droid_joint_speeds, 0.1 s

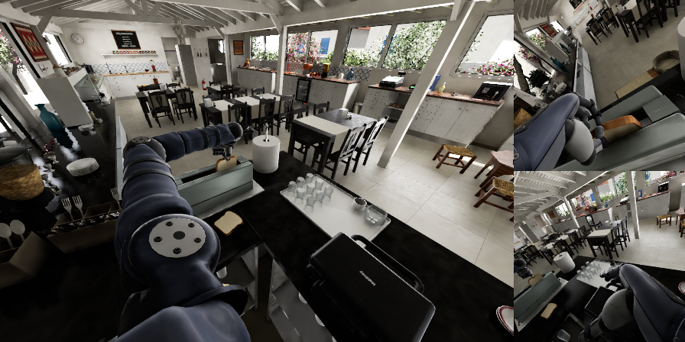R joints 55 47 -25 132 -92 70 -106, 402 -57 459, -24 79 -56, 95 30 1, 96, tips 15 -12 123, 21 106 124, 4 106 125, -13 107 122, -28 104 102. L joints 66 92 -72 80 49 -82 89, 375 762 246, -2 9 -100, 10 -99 -9, 0, tips 18 -38 106, 21 -51 108, 6 -45 63, -10 -43 56, -22 -42 51. Torso joints 935. Camera 100 73 688, 46 67 -58, 83 -56 0

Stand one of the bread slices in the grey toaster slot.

[0.00, 0.00, 0.00, 0.00, 0.00, 0.00, 0.00, 0.00, 0.000, 0.000, 0.000, 0.000, 0.000, 0.000, 0.000, 0.000, 0.000, 0.000, 0.000, 0.000, 0.000, 0.000, 0.000, -0.03, 0.01, -0.03, 0.02, 0.01, 0.04, 0.04, 1.00, 0.000, 0.000, 0.000, 0.000, 0.000, 0.000, 0.000, 0.000, 0.000, 0.000, 0.000, 0.000, 0.000, 0.000, 0.000, 0.000]
